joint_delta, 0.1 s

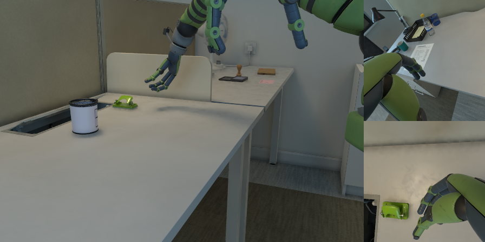R joints 42 40 -42 74 48 40 64, 435 -911 106, 80 -2 -60, -56 -41 -72, 27, tips 15 21 147, 23 62 143, 6 64 144. L joints -45 25 -4 107 -56 44 74, 549 -52 310, 0 0 -100, -100 0 0, 118, tips 15 27 141, 23 -110 144, 6 -110 144. Torso joints 418. Camera 842 362 340, -37 -88 -28, -92 39 0

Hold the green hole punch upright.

R500506495494503501520501t500499500i500500500m500498500
